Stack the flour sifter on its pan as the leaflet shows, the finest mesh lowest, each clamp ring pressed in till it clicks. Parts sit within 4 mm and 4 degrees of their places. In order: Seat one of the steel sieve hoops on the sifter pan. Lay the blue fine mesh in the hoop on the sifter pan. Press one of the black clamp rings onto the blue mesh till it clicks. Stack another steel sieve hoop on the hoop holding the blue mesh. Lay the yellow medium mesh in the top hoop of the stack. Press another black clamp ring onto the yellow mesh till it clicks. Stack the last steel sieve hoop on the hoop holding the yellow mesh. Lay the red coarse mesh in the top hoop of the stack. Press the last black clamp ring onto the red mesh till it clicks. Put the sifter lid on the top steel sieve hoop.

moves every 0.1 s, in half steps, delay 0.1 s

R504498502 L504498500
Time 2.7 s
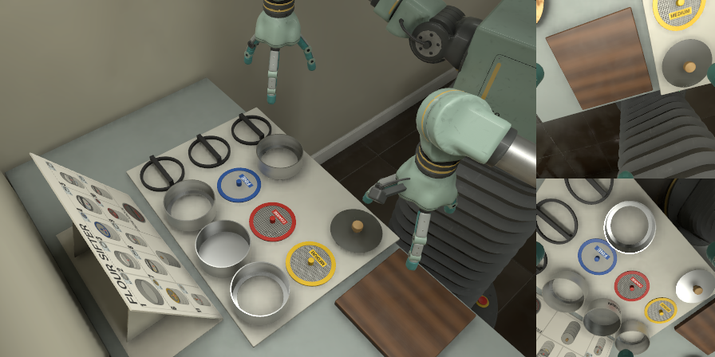C550 R508653454500600500579500438142t500418647i571541647m429541647e525610521 L565663365500600500421500562142t500582647i571459647m429459647e628615333

B501496501
B505485502
R500498502 B508474503
B509471503
B507477502
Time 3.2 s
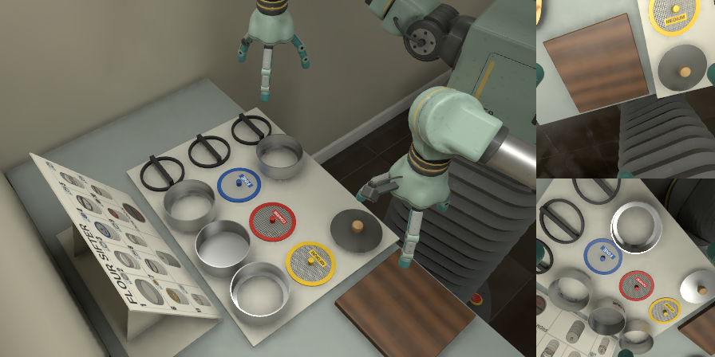C550 R502653455500600500579500439142t500418647i571541647m429541647e519610522 L560662366500600500421499561142t500582647i571459647m429459647e623615335

B504488501
hold
L527492492
hold
hold
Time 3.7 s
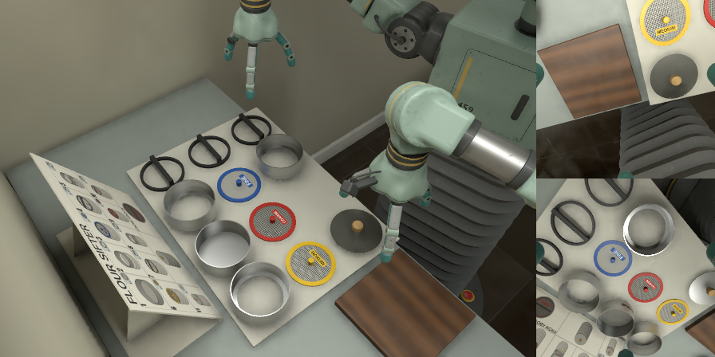C550 R498652457500600500579500439142t500418647i571541647m429541647e513609524 L556662367500600500421500561142t500582647i571459647m429459647e619615337

hold
hold
hold
hold
hold
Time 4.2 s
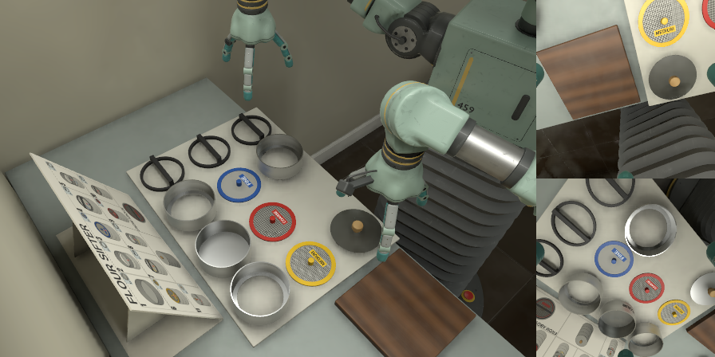C550 R496654457501600500579499439142t500418647i571541647m429541647e513610524 L554663369501600500421501561142t500582647i571459647m429459647e617615338

hold
hold
hold
hold
R506510501t500501500i499500500m501500500 L513498493
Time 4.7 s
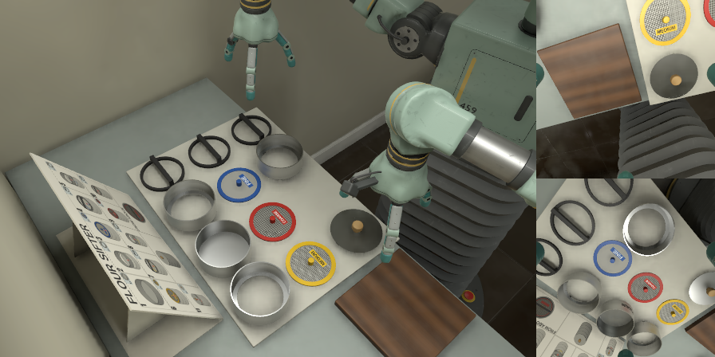C550 R497653457500600500579500439142t500418647i571541647m429541647e513610524 L555663368500600500421500561142t500582647i571459647m429459647e618615337

R514524501t500510503i488493504m512493504 L530496481
R524554500500498500500t500502500i498499500m502499500 L559496459
R530580499t500512503i484491504m516491504 L581496441
R536606501500496500500t500497498i504502498m496502498 L593498434
R538620501i505503498m495503498e478618506 L591498434
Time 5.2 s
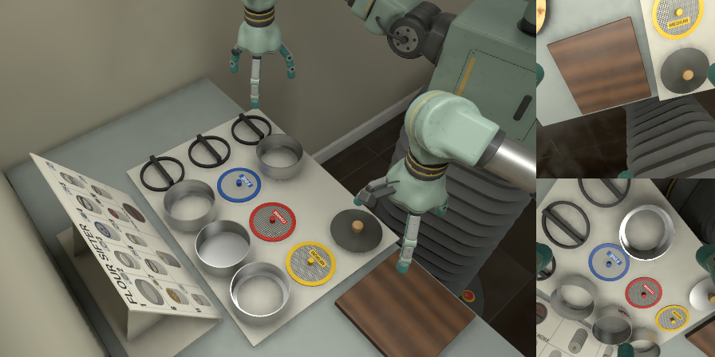C550 R499662457500600500580500439127t500427649i561535650m439535650e511615525 L563662362500600500421500561142t500582647i571459647m429459647e624615333

R540628500500496500500t500493498e476648498 L574498447
R540630500500496500500e485662493 L555498463
R538632503500496500500e497658492 L532498479
R539630505500496500500 L517498490
R535620505500496502500
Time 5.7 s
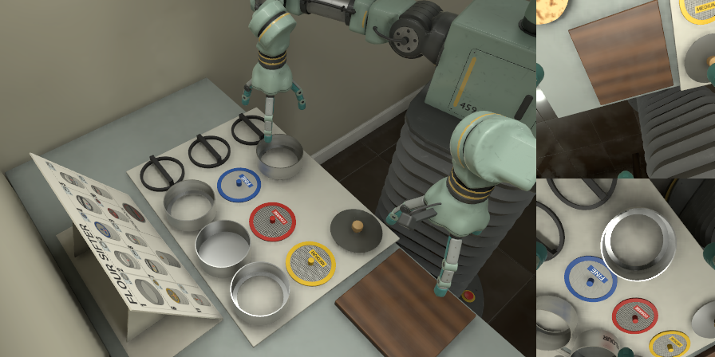C550 R506687456501600500581500442142t500420647i568540647m432540647e508643524 L574662353500600500421500561142t500582647i571459647m429459647e638615326

R528604504
R520578502
R514554501500498500500
R508530501
hold
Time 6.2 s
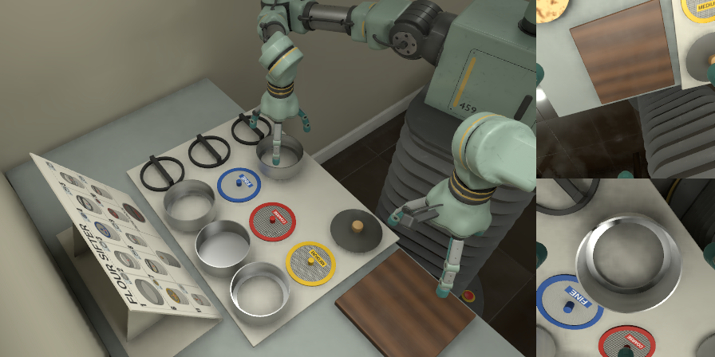C550 R510705457500600500582500443142t500420647i569540647m432540647e511659525 L575662353500600500421500561142t500582647i571459647m429459647e639615326

hold
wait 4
R504496504 L506496501
R506494503
L508496501
L506496499
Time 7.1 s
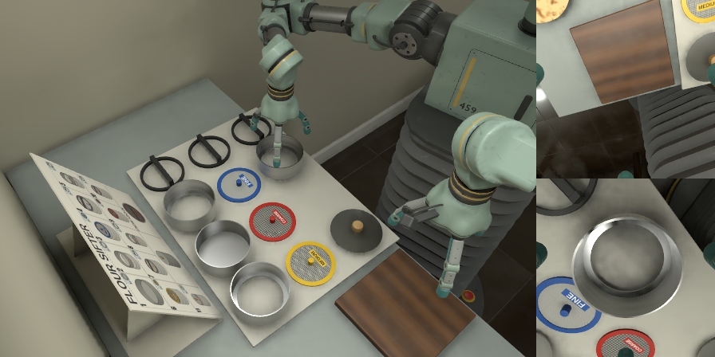C550 R510706457500600500582500443142t500420647i569540647m432540647e512660526 L575662353500600500421500561142t500582647i571459647m429459647e639615326

hold
R502496502
hold
hold
R502510504
R504524504
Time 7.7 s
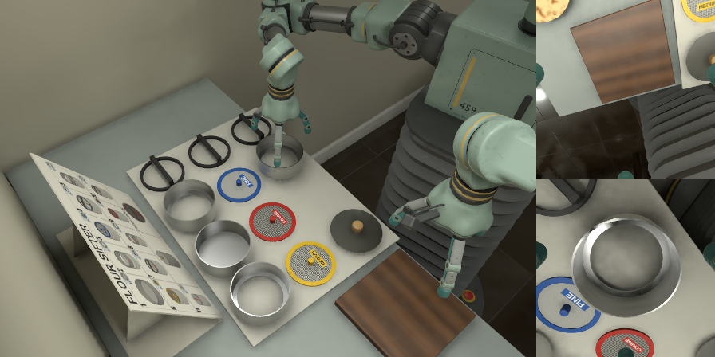C550 R511706457500600500582500443142t500420647i569540647m432540647e512660526 L575662353500600500421500561142t500582647i571459647m429459647e639615326

R504542504
R504550502
R504554502
R504552502t500504500i497498500m503498500
R504542502t500512500i490494500m510494500
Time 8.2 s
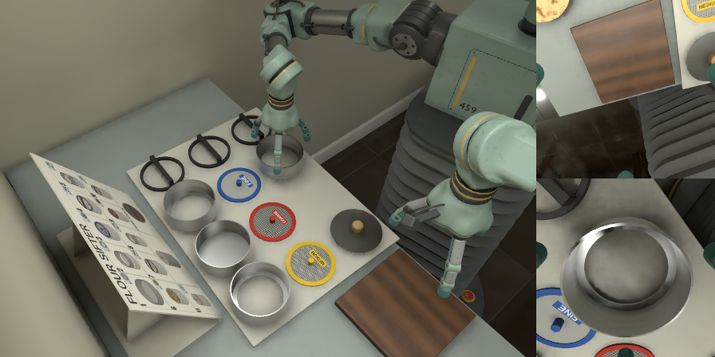C550 R511715457501600500582500443142t500420647i568540647m432540647e513664526 L575662353500600500421500561142t500582647i571459647m429459647e639615326

R502530502
Rt500509499i491495499m509495499 L504498502
Rt500506499i497498499m499501499
Rt500497501i497498501m503498501
Rt500501502i490494502m511493502
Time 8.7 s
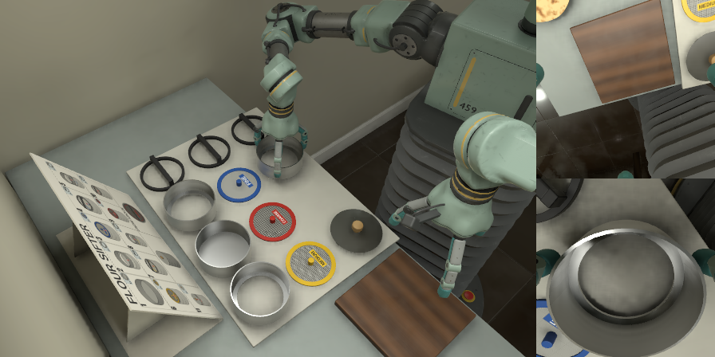C550 R511720457500600500582500443121t500432646i559534646m440535646e515668527 L575662353500600500421500561142t500582647i571459647m429459647e639615326

Rt500507503i482490503m520488503
Rt500510502i482490502m519489502
Rt500511502m518491502
hold
R502496502
R502482500
R499468494m517490501
R492452477e468462475
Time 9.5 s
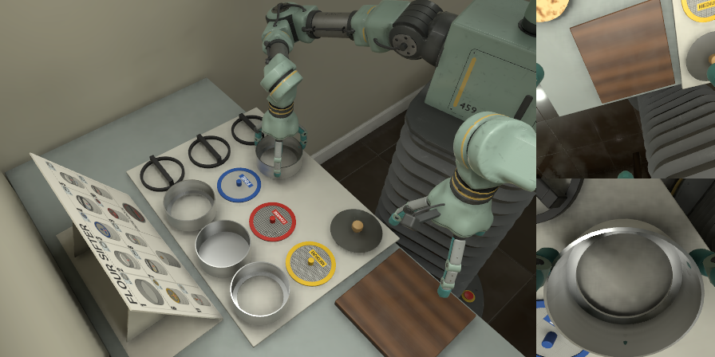C550 R511720457500600500582500443118t500431648i557532647m442533647e515667527 L575662353500600500421500561142t500582647i571459647m429459647e639615326

R487442461e456458458
R479438448
R474440436
R469444426
R464448415
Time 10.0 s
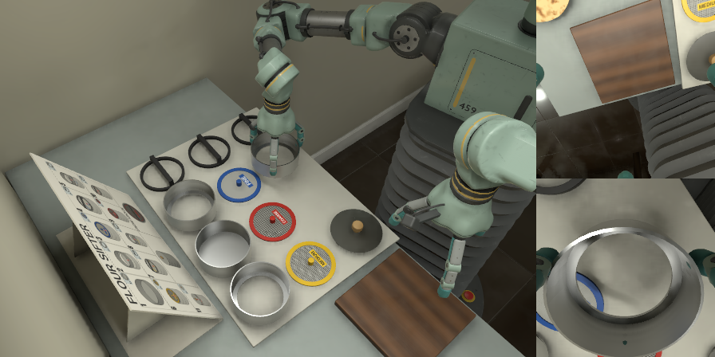C550 R508711451500600501582500443118t500431648i557532647m442533647e508662519 L575662353500600500421500561142t500582647i571459647m429459647e639615326

R459448399
R454446384e454496367
R448446370e454472364
R444450362498500502500e458452363
R442456361e466444364
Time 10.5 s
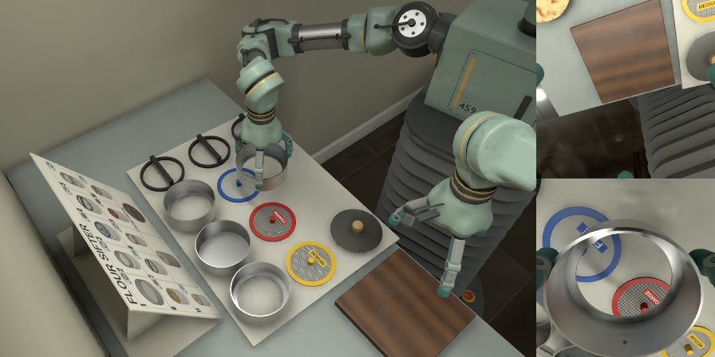C550 R499701431501600501582499443118t500431648i557532647m442533647e499663497 L575662353500600500421500561142t500582647i571459647m429459647e639615326

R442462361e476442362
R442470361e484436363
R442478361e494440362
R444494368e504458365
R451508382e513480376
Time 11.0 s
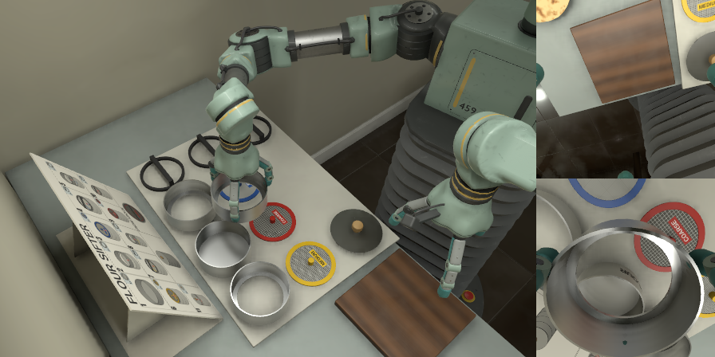C550 R488696406501600501582500443118t500431648i557532647m442533647e494652472 L575662353500600500421500561142t500582647i571459647m429459647e639615326

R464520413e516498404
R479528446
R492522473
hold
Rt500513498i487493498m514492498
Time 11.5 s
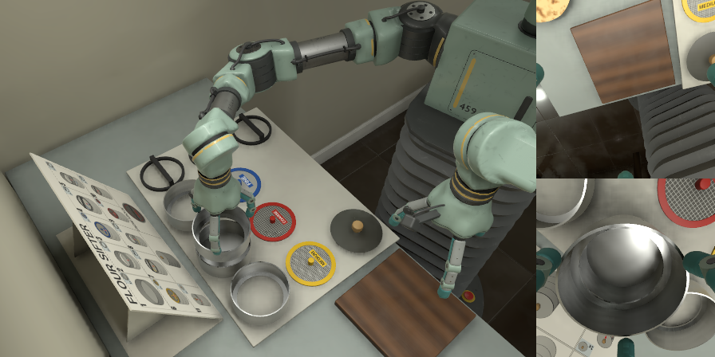C550 R480699387501600500582500443101t500437649i548528649m451528648e496650455 L575662353500600500421500561142t500582647i571459647m429459647e639615326

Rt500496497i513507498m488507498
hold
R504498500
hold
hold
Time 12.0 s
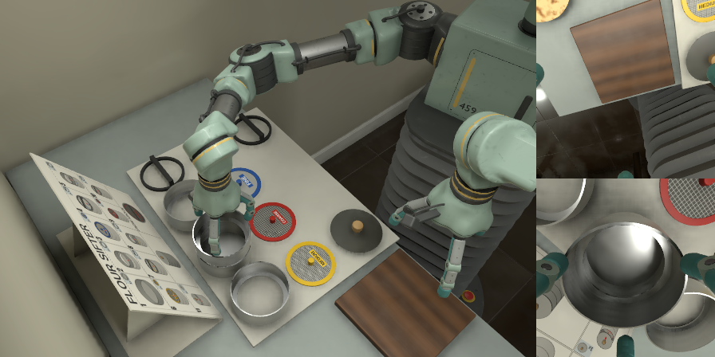C550 R479700386500600500582500443108t500437647i553530647m447531647e496650455 L575662353500600500421500561142t500582647i571459647m429459647e639615326

hold
hold
R502492500504500502500t500496500i503502500m497502500
R500488500508500501500t500488500i510506500m490506500
R500484498510500501500t500485500i513508500m487508500
R502486498510500501500
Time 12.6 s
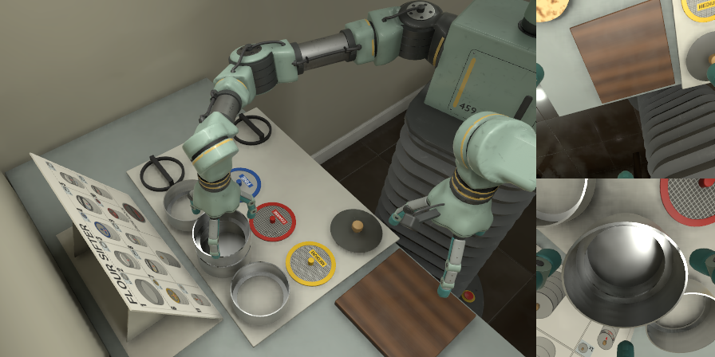C550 R479699386500600502582501443126t500429647i561535647m439535647e496650454 L575662353500600500421500561142t500582647i571459647m429459647e639615326

R502488498e504478478
R502490500506500501500e504482482
Re503484486
hold
hold
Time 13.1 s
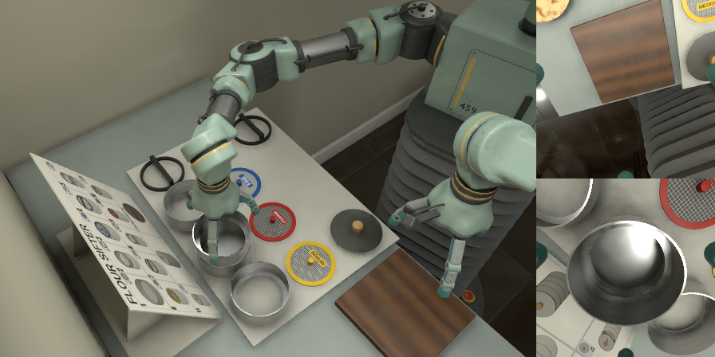C550 R479698386499600507582504443142t500421647i569540647m431540646e497646451 L575662353500600500421500561142t500582647i571459647m429459647e639615326

hold
hold
R502514502
R502530504
R503546506
R503552506t500505500i497498500m504497500
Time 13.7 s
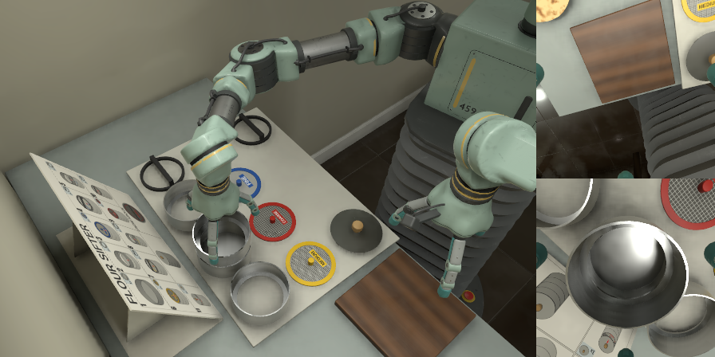C550 R479700386499600507582505443142t500421647i569540647m431540646e497646451 L575662353500600500421500561142t500582647i571459647m429459647e639615326

R502544504t500513500i490494500m511493500
R504532504i490494500m511494500
R504516502t500509500i491495500m509495500
Rt500498501i500500501m502499501
Rt500499502i494497502m508495502
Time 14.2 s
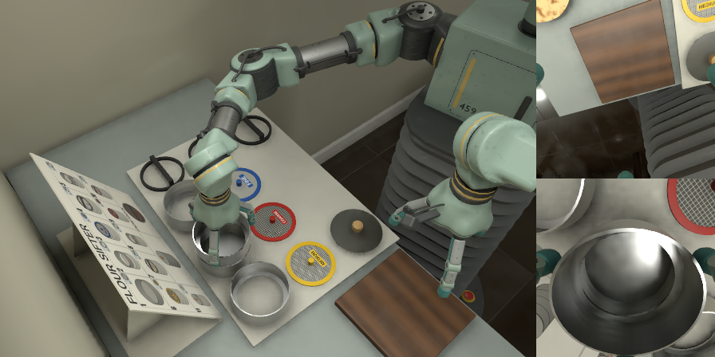C550 R479708387499600507582504443121t500433647i560534647m440534646e497651451 L575662353500600500421500561142t500582647i571459647m429459647e639615326

Rt500506502i486492503m515491503
Rt500510502i482490502m519489502
hold
hold
R502488502
R502476502498500500500
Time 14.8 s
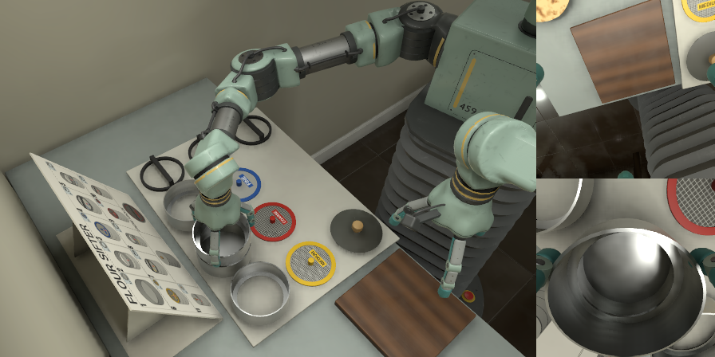C550 R479708387499600507582504443119t500432648i558533648m441533647e497651451 L576662353500600500421500561142t500582647i571459647m429459647e639615326

R502462502494500501500
R504452502490500499500i484493501
R504454502490500499500
R504462502490500499500
hold
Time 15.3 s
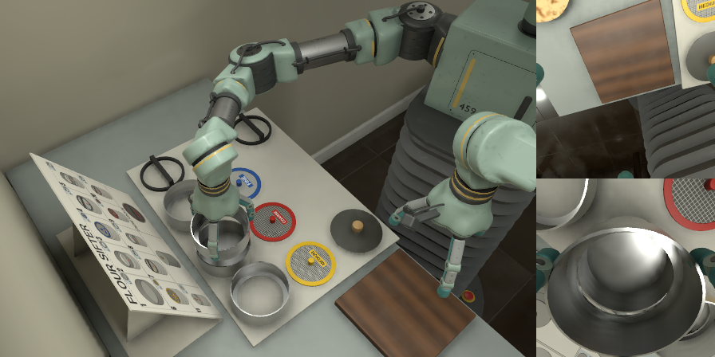C550 R479702387500600503582502443119t500432648i558533648m441533647e496649454 L575662353500600500421500561142t500582647i571459647m429459647e639615326

hold
hold
hold
hold
R504508500
R504520500
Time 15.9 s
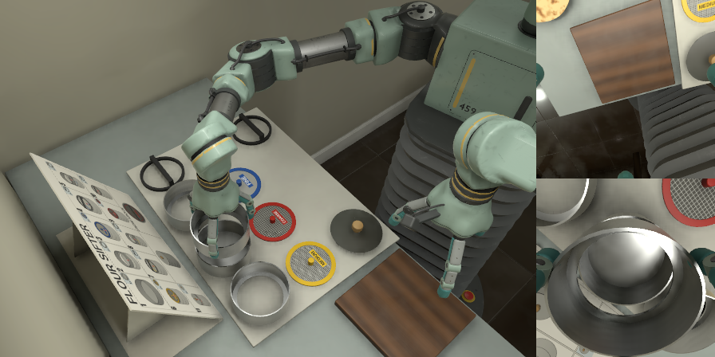C550 R479700387500600500582500443119t500432648i558533648m441533647e496648455 L575662353500600500421500561142t500582647i571459647m429459647e639615326

R504530500
R504534500
R504530500
R504524500
R504518500
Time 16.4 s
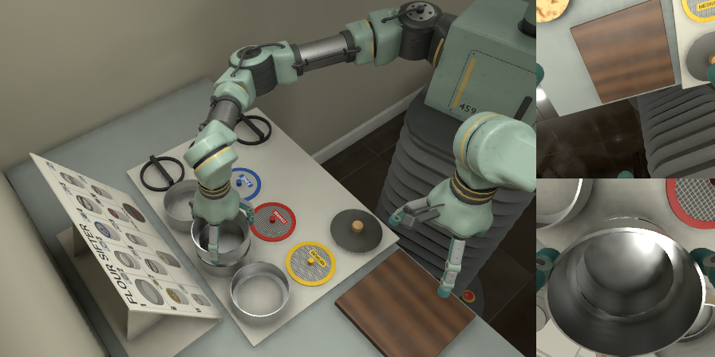C550 R479706386500600500582500443119t500432648i558533648m441533647e496652455 L575662353500600500421500561142t500582647i571459647m429459647e639615326

R502514502
hold
R502502502
hold
R504500502500500500500
hold
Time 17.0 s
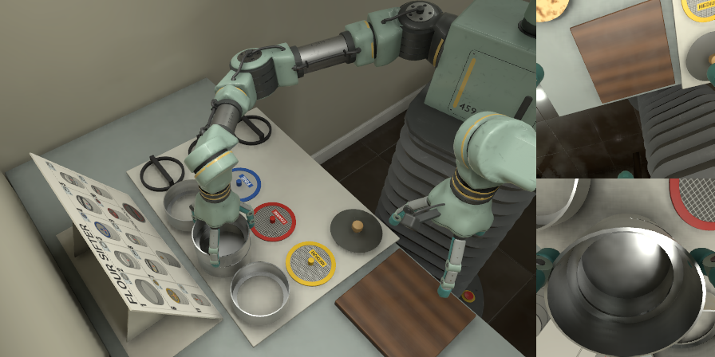C550 R479709386500600500582500443119t500432648i558533648m441533647e496653455 L575662353500600500421500561142t500582647i571459647m429459647e639615326

hold
R504498500t500507501i488495502m513494502
R504496500t500502501i496498501m505498501
Rt500499500i501500500m499500500
R504494500t500498500i502501500m498501500
R504484500t500497500i503502500m497501500
R502470502t500503498i500501499m503500500
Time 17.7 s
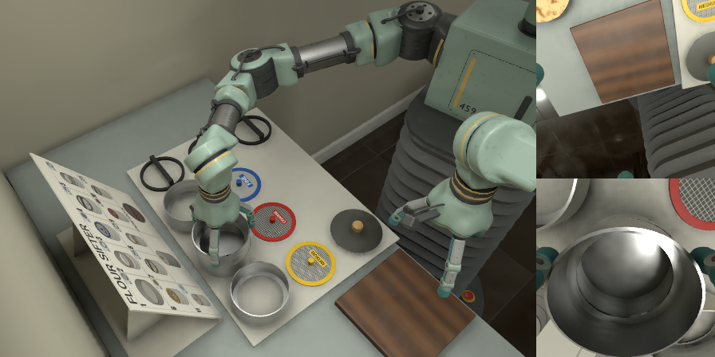C550 R479709386500600500582500443122t500430648i560533648m440534647e496654455 L575662353500600500421500561142t500582647i571459647m429459647e639615326

R504450502t500510499i491496500m511495501
R503434508t500516500i483491501m518490501
R506428524t500515501i482490502m519489502
R508434547m519489501
R511450577
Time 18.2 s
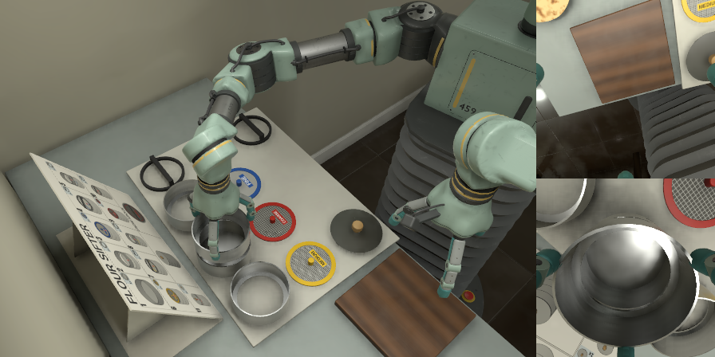C550 R479701387500600500582500443118t500433647i558533647m442534647e496649456 L575662353500600500421500561142t500582647i571459647m429459647e639615326

R513468601m518489501
R514488617
R517504623
R517520623
R517530621
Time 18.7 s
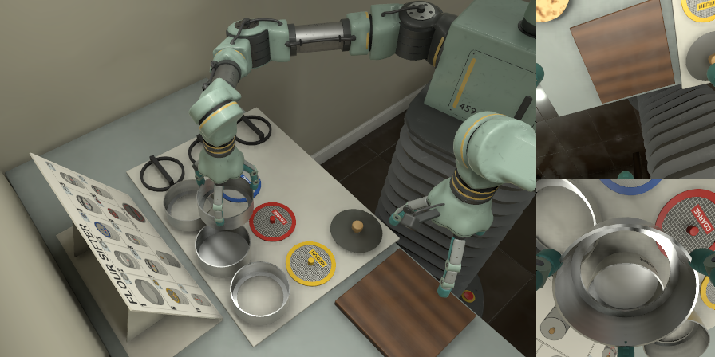C550 R481696405500600500582500443118t500433647i558533648m442534647e493646474 L575662353500600500421500561142t500582647i571459647m429459647e639615326

R516544617
R516552613
R515566603
R514574593
R512578571
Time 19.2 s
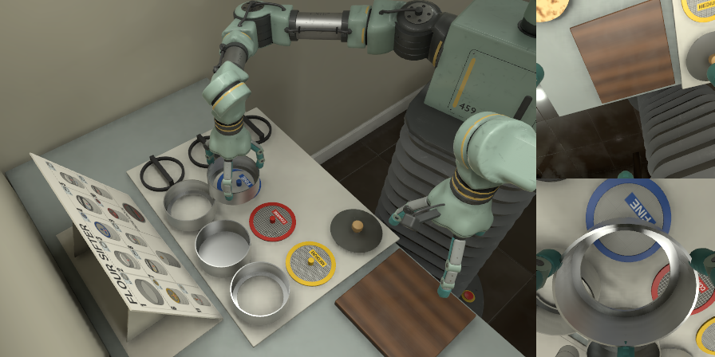C550 R483703426500600500582500443118t500433647i558533648m442534647e496649497 L575662353500600500421500561142t500582647i571459647m429459647e639615326

R509580553i484492501m518486501
R505560530
R503542516
R505524508
hold
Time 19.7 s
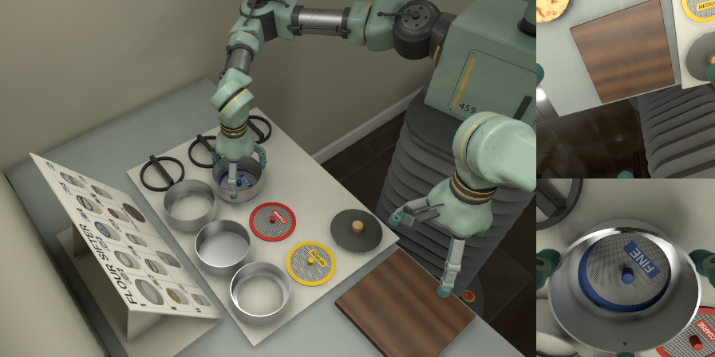C550 R484718437500600500582500443118t500433647i557533648m441534647e499651506 L575662353500600500421500561142t500582647i571459647m429459647e639615326

hold
hold
hold
Ri487492501m519487502
R504508504
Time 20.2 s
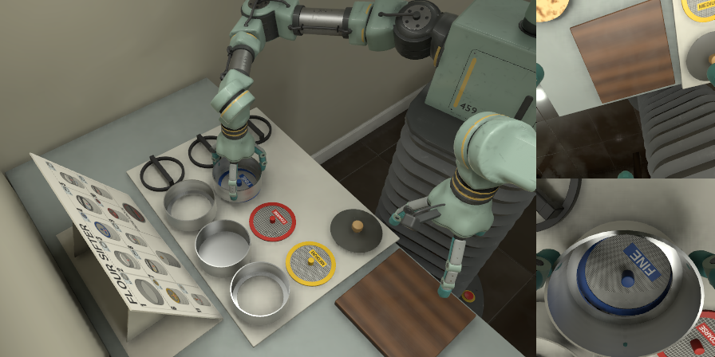C550 R484719438500600499582500443118t500433647i556533648m441534646e500651506 L575662353500600500421500561142t500582647i571459647m429459647e639615326

R504514504
R504522504
R504530504
R504534504
R504532504
R504526504m518486502
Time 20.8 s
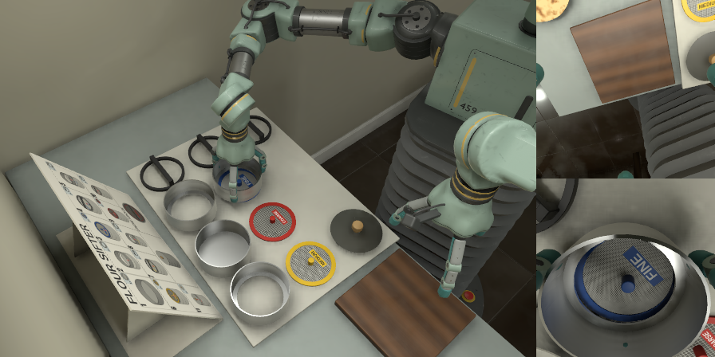C550 R484722438500600499582500443118t500433647i556533648m440534646e500652506 L576662353500600500421500561142t500582647i571459647m429459647e639615326

hold
hold
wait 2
R504502502
R504496502
R504494502
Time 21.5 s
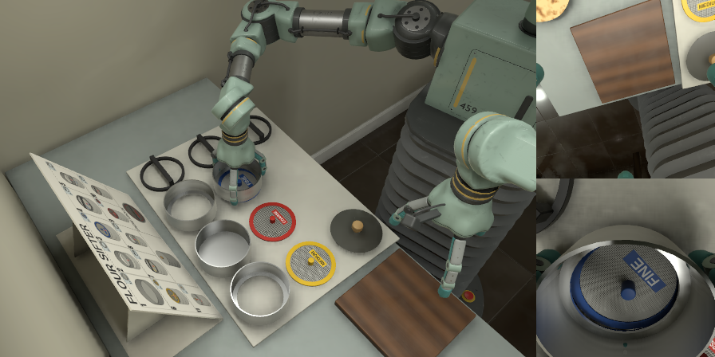C550 R484724438500600499582500443118t500433647i556533648m440534646e500653506 L576662353500600500421500561142t500582647i571459647m429459647e639615326

R504494502
R504486502
R504476502
R504466502
R504462502t499514501i487494501m518485502
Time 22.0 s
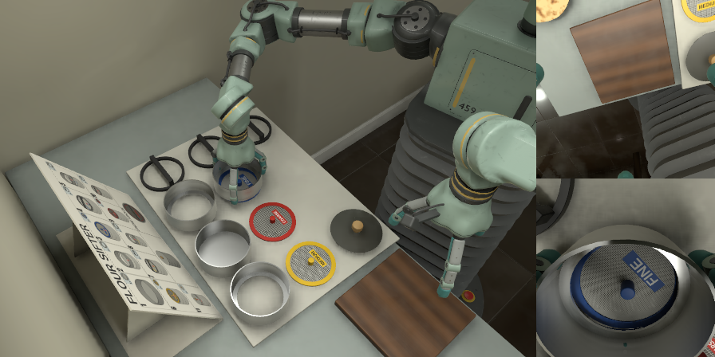C550 R485723438500600500582500443118t500433647i556533648m440534647e500653506 L575662353500600500421500561142t500582647i571459647m429459647e639615326

R504476500
R504494500
hold
R502504500t499514501i488494501
Rt499514501
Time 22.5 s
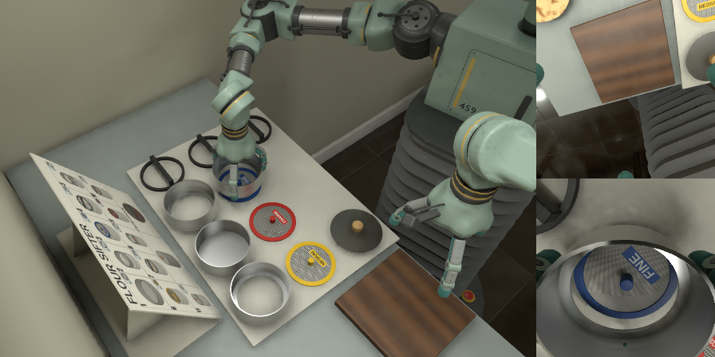C550 R485720438500600500582500443118t500433647i556533648m440534647e500652506 L575662353500600500421500561142t500582647i571459647m429459647e639615326

Rt499514501i489494501
Rt499514501
Rt499514501
Rt499514501
R504504502t498515501
R504512500t498515501
R504520500t498514501i490494501m519486502
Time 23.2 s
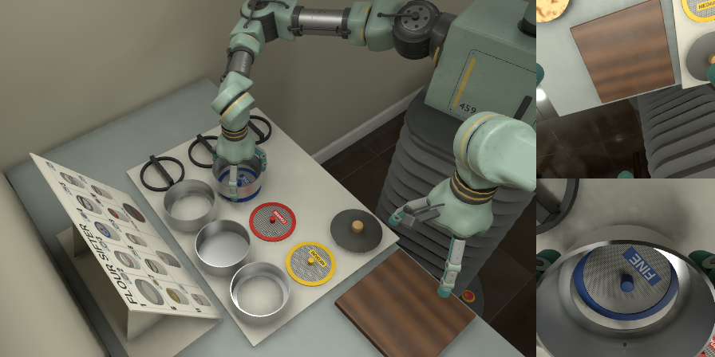C550 R485720438500600500582500443118t500433647i556533648m440534647e500652506 L575662353500600500421500561142t500582647i571459647m429459647e639615326

R502524500t498514501
R502520502t498514501
R502514502t498515501
Rt498514501i489495501m520484501
Rt498514501m519484501
